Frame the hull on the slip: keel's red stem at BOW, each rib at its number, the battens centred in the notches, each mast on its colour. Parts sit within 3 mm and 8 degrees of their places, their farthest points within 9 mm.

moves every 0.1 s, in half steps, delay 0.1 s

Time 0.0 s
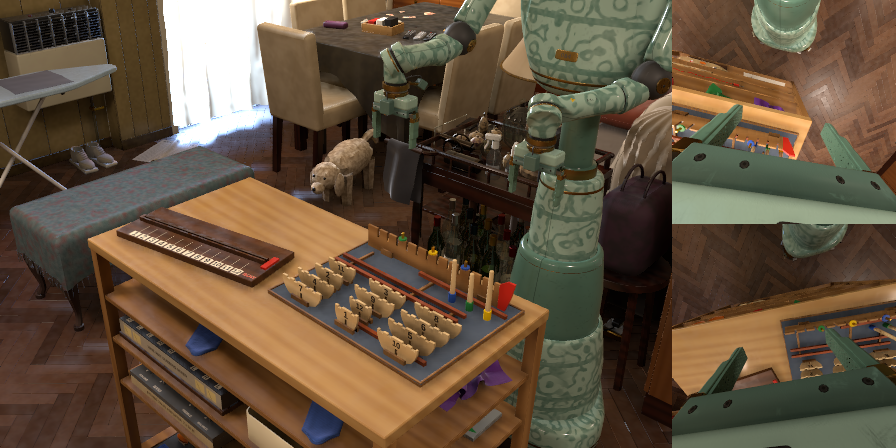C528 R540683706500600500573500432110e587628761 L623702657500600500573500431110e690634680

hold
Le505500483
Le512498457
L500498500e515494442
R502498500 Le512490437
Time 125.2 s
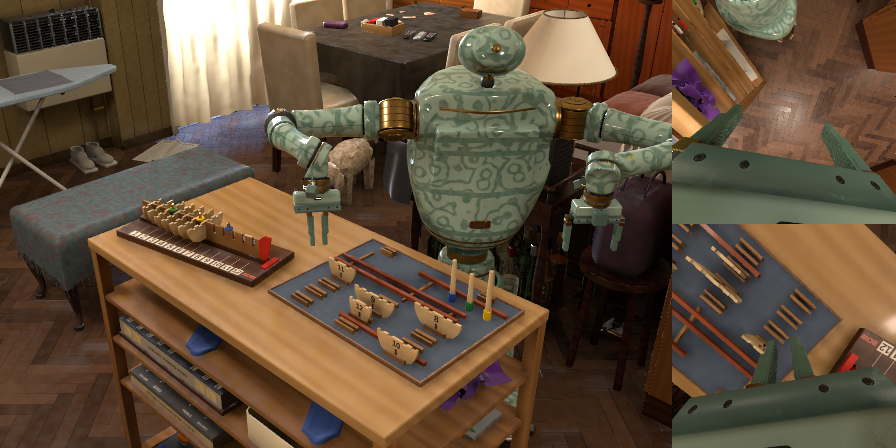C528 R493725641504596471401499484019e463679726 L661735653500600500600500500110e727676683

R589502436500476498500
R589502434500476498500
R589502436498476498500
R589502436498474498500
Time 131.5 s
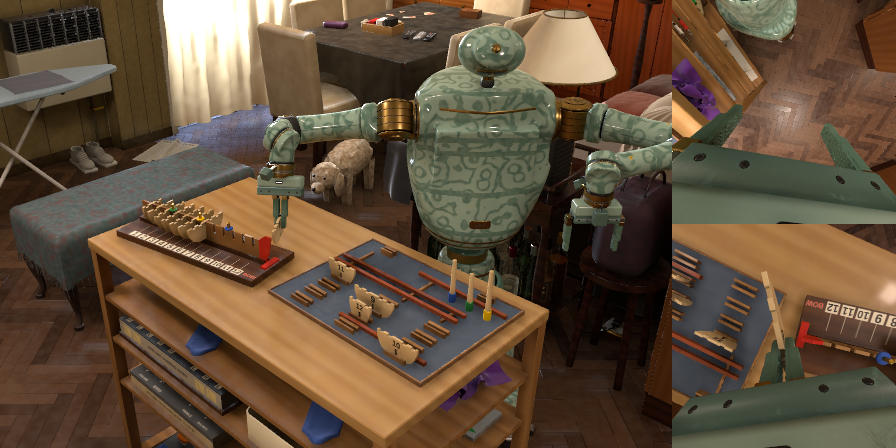C528 R464722661496595470401501516006e467690747 L661735653500600500600500500110e727677683

R410488562500526502500
R411488564500526502500
R411486564500526502500e509498527
R413486564502526500500e505496517
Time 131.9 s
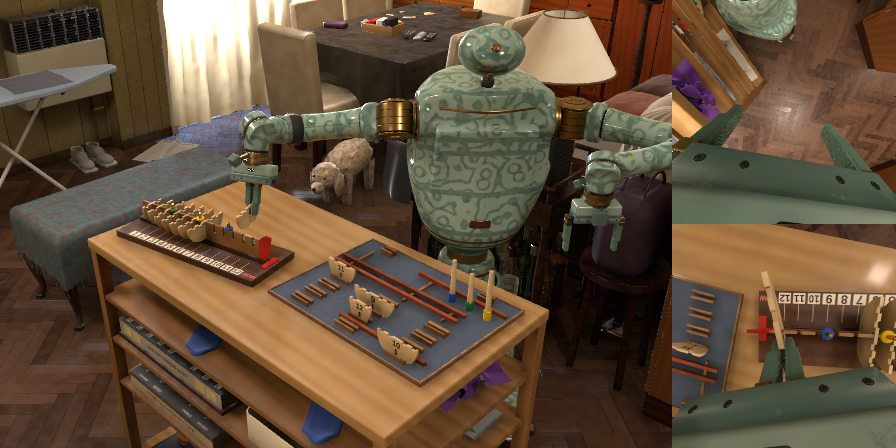C528 R444719675490595472406500535006e470691756 L661735653500600500600500500110e727676683

R414490561502524500500e505494515
R421504556500522502500e504498511
R436520547500518502500e506506511
R461530528500512502500
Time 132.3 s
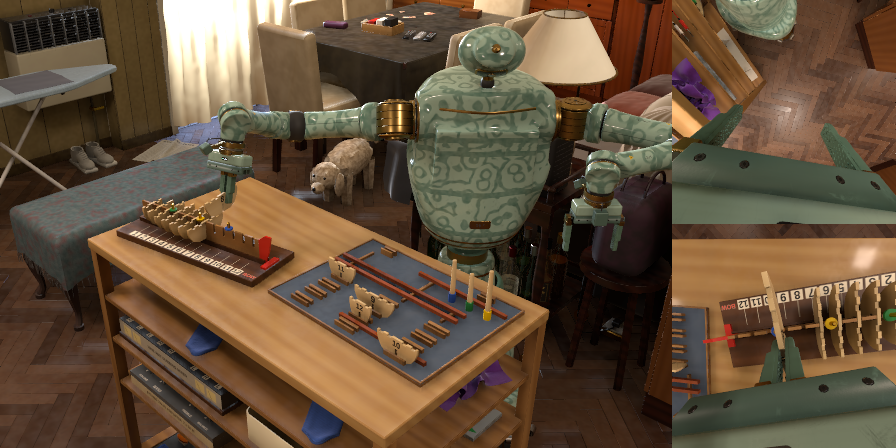C528 R427718688485595474414501551006e471691759 L661735653500600500600500500110e727677683

R485528509
R496516503
R500506502
hold
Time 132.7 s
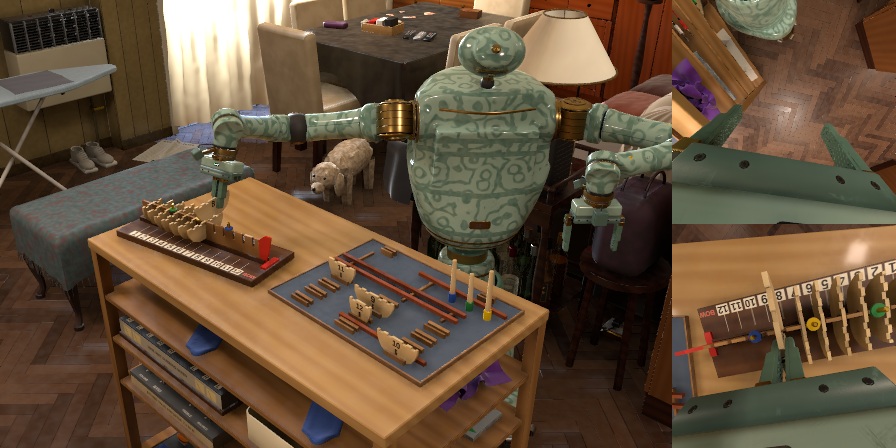C528 R421723692483595475417500555006e472693761 L661735653500600500600500500110e727677683

hold
hold
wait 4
R500514500
R500528502
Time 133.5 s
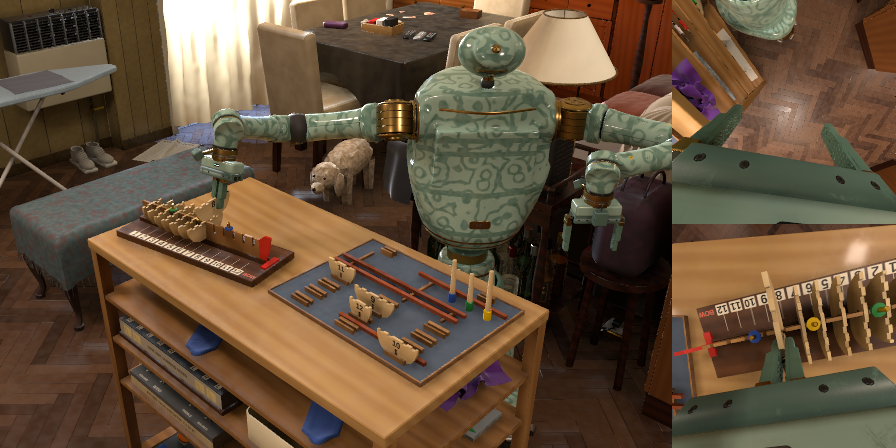C528 R421724692483595475417500555006e473693761 L661735653500600500600500500110e727677683

R500534502
R500532500502500500500
R500530500e504514497
R502530502e506520499
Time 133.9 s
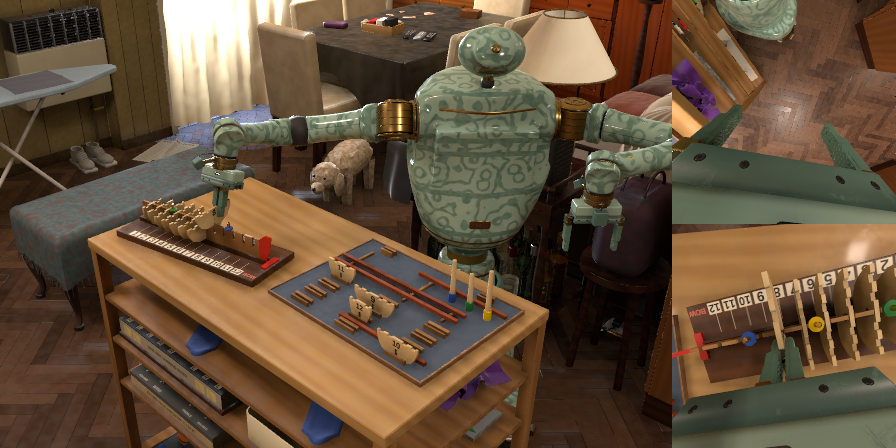C528 R421731692483596476417500555006e473695761 L661735653500600500600500500110e727677683

R500532502
R500530500
R500518502
hold
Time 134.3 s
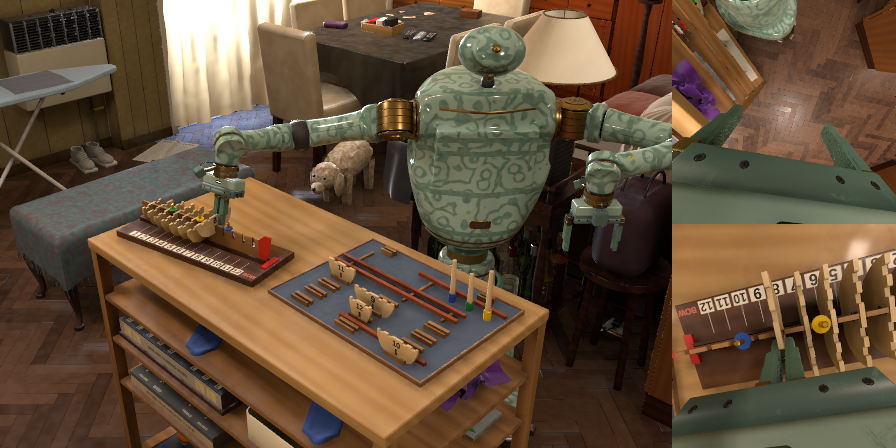C528 R422736692483596476417499555006e474699761 L661736653500600500600500500110e727677683

hold
hold
R498510500
R498518500
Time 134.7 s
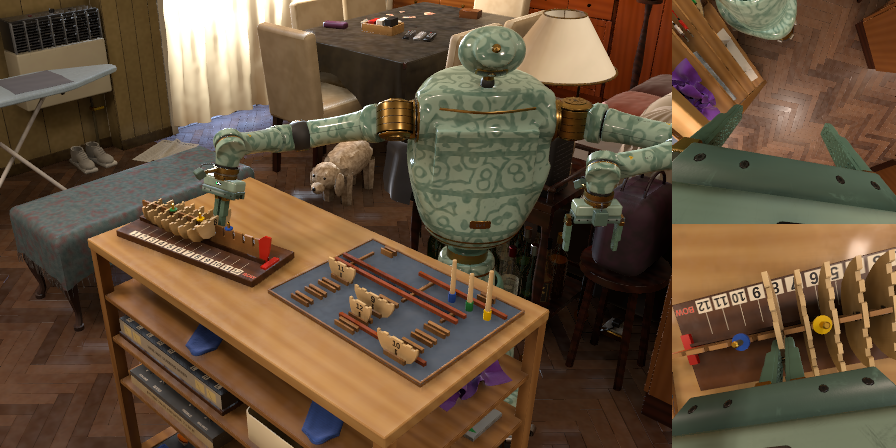C528 R422737692483595476417499555006e475699761 L661735653500600500600500500110e727677683

R500520502
R500522502
R498522502
R498518502
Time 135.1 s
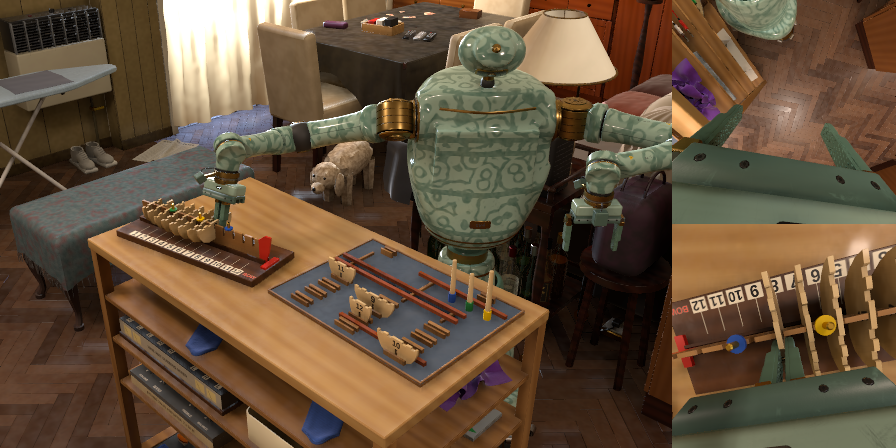C528 R422740692483595476417499555006e475700761 L661735653500600500600500500110e727677683

R500512502
hold
hold
hold
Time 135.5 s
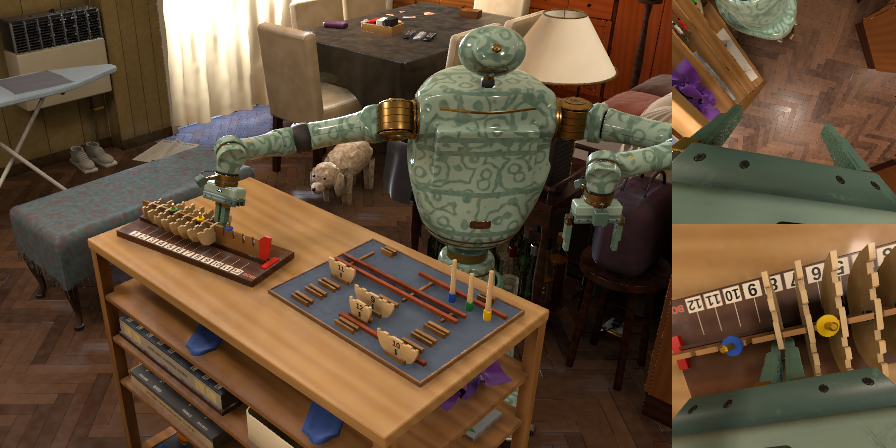C528 R422742692483595475417499555006e476701762 L661735653500600500600500500110e727677683

R498508502502500498500
hold
hold
R500506500502502498511
R500504500
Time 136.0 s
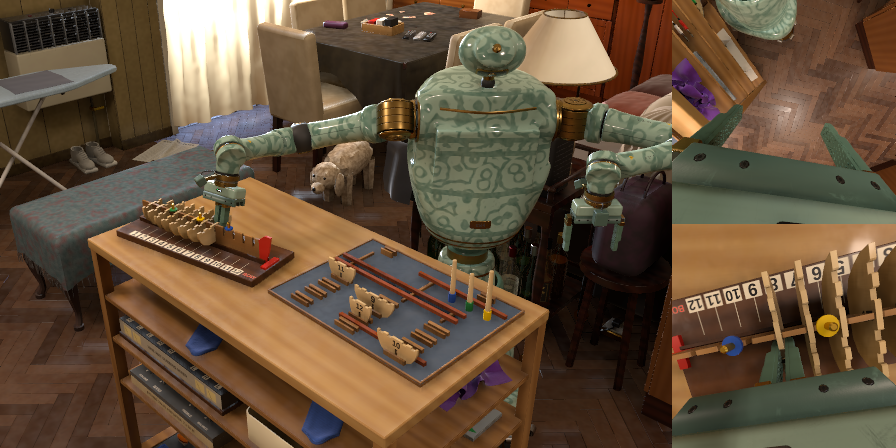C528 R421742692483595475417500555006e475701761 L661736653500600500600500500110e727677683

R498500500
R500496502
hold
hold
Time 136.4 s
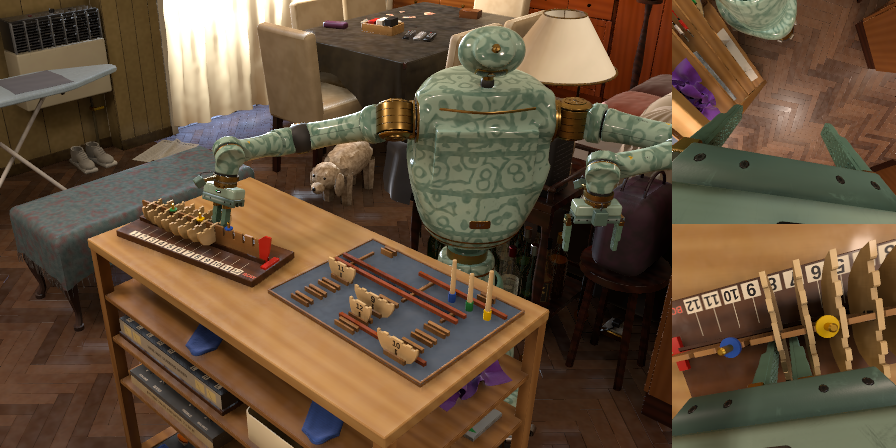C528 R421743692484596476417500556017e475701761 L661735653500600500600500500110e727677683

hold
R500482500
R502462500e496490499
R506440497500496500500e491480496
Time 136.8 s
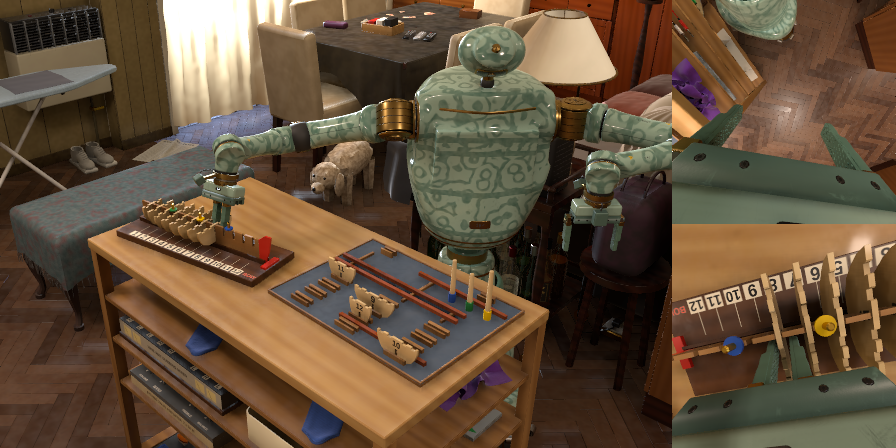C528 R421740692484596476417500556017e475700761 L661735653500600500600500500110e727677683

R514426489500494500500e489472496
R537430472500486500500
R560446454500476500500
R574472441500470500500
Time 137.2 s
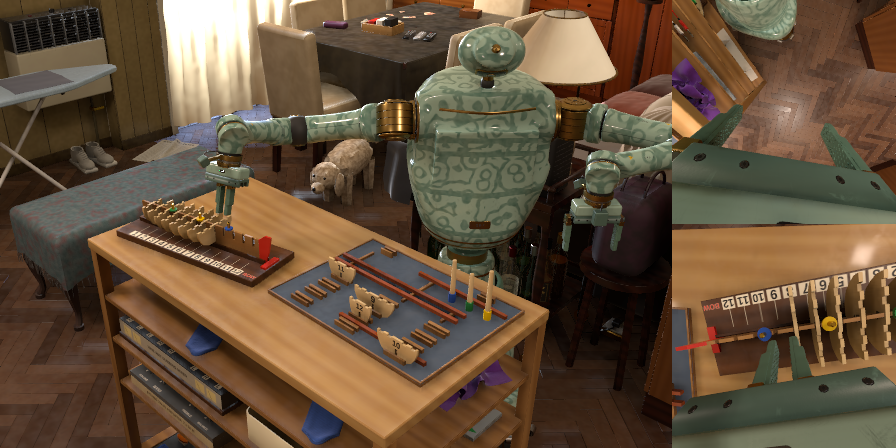C528 R427725687486596474413500549017e473695760 L661735653500600500600500500110e727677683

R582494437500468500500e492500479
R586504437500466500500e491504473
R585504435500466500503e488498468
R585506435500466498500e487498462
